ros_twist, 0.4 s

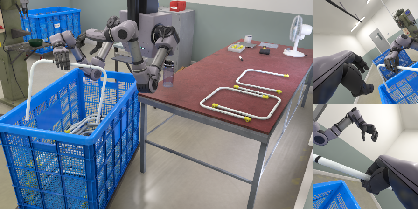R 525 -80 1001, 23 51 -83, 36 74 56, 0, tips 14 42 122, 20 48 125, 5 46 123, -10 42 119, -30 55 108. L 539 127 1152, 23 -54 -81, -37 72 -58, 41, tips 15 -19 124, 23 -75 125, 5 -75 125, -13 -76 122, -34 -76 109. Base. Camera 1359 1259 1522, -69 -58 -43, -66 75 3

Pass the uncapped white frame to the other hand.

right_twist: {linear: {x: 0.081, y: 0.105, z: 0.197}, angular: {x: 0.11, y: -0.04, z: 0.52}}
right_gripper: {position: 0.000}
right_thumb: {thumb_x: 0.000, thumb_y: 0.000, thumb_z: 0.000}
right_index: {index_x: 0.000, index_y: 0.000, index_z: 0.000}
right_middle: {middle_x: 0.000, middle_y: 0.000, middle_z: 0.000}
right_ring: {ring_x: 0.000, ring_y: 0.000, ring_z: 0.000}
right_little: {little_x: 0.000, little_y: 0.000, little_z: 0.000}
left_twist: {linear: {x: -0.026, y: -0.083, z: 0.089}, angular: {x: -0.07, y: -0.06, z: -0.48}}
left_gripper: {position: 0.041}
left_thumb: {thumb_x: 0.000, thumb_y: 0.000, thumb_z: 0.000}
left_index: {index_x: 0.000, index_y: 0.000, index_z: 0.000}
left_middle: {middle_x: 0.000, middle_y: 0.000, middle_z: 0.000}
left_ring: {ring_x: 0.000, ring_y: 0.000, ring_z: 0.000}
left_little: {little_x: 0.000, little_y: 0.000, little_z: 0.000}
cmd_vel: {linear: {x: 0.000, y: 0.000}, angular: {z: 0.000}}
